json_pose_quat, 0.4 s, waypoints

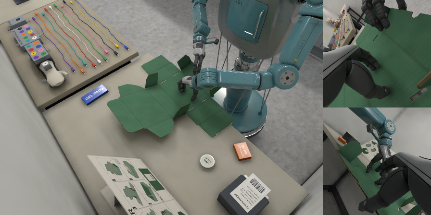R 369 -24 841, 46 40 -79, 60 52 61, 81, tips 17 -3 124, 21 92 125, 4 93 125. L 490 47 818, 14 -1 -99, 0 100 -1, 53, tips 15 -14 124, 21 -79 124, 4 -84 125. Base. Camera 946 589 1700, -29 -51 -81, -81 58 -8
{"right": {"position": [0.369, -0.024, 0.841], "rotation": [0.131, 0.393, 0.861, 0.295], "gripper": 0.081, "thumb": [0.017, -0.003, 0.124], "index": [0.021, 0.092, 0.125], "middle": [0.004, 0.093, 0.125]}, "left": {"position": [0.490, 0.047, 0.818], "rotation": [0.072, -0.001, 0.997, -0.004], "gripper": 0.053, "thumb": [0.015, -0.014, 0.124], "index": [0.021, -0.079, 0.124], "middle": [0.004, -0.084, 0.125]}, "base": [0.000, 0.000, 0.000]}

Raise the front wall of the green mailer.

{"right": {"position": [0.393, -0.029, 0.868], "rotation": [0.128, 0.508, 0.827, 0.205], "gripper": 0.064, "thumb": [0.013, 0.004, 0.125], "middle": [0.004, 0.092, 0.125]}, "left": {"position": [0.489, 0.050, 0.807], "rotation": [0.068, -0.001, 0.998, -0.002], "gripper": 0.057, "thumb": [0.015, -0.011, 0.125], "index": [0.021, -0.083, 0.126], "middle": [0.004, -0.083, 0.125]}}
